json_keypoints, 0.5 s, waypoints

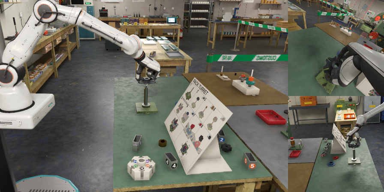R 727 249 1044, -13 27 -96, 89 45 1, 20, tips 25 38 154, 25 94 156, 9 64 89, -15 61 79, -31 59 72. Base. Camera 739 -1070 1489, -2 92 -38, 100 3 1
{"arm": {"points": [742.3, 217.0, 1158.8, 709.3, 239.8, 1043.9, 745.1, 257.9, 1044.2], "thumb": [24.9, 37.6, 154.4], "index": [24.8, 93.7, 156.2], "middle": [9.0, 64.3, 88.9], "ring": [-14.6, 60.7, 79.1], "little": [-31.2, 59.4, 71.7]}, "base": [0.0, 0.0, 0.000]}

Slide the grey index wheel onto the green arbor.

{"arm": {"points": [743.2, 218.2, 1066.5, 715.9, 241.8, 951.4, 737.4, 254.3, 951.5], "thumb": [27.0, 55.8, 147.4], "index": [27.5, 76.6, 148.8], "middle": [9.0, 64.3, 88.8], "ring": [-14.1, 60.4, 79.5], "little": [-30.6, 59.3, 71.7]}}
